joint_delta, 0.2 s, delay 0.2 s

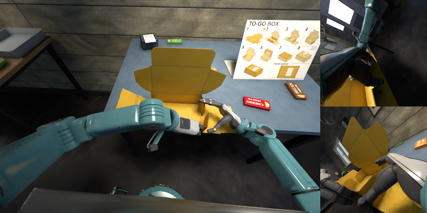R joints 10 34 -13 88 130 -52 -23, 447 -161 874, -14 98 -13, 97 16 19, 96, tips 15 -21 118, 21 114 121, 4 118 119. L joints 52 18 -72 117 39 -65 -10, 372 -80 862, 31 -8 -95, 1 100 -8, 56, tips 15 -11 124, 21 -82 126, 4 -82 125. Torso joints 280. Base. Head 4 54. Camera 150 6 1326, 59 4 -81, 7 -100 0

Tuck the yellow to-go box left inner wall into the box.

R451492504555474601533500t500500499i500504497m484496500 L501499501497501501500499t500500500i500500499m499499500 B500500500 E501500
